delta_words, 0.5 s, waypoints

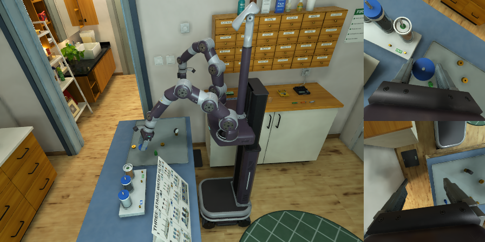R -35 816 1608, 0 100 0, 3 0 -100, 94. L -316 931 1027, -43 89 -17, -38 0 93, 57. Base. Camera 1111, -4 59 81, 100 6 0

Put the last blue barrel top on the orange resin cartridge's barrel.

R near 1 tipaway 0 L left 80 up 18 near 127 ccw 9 close 6 B500500500
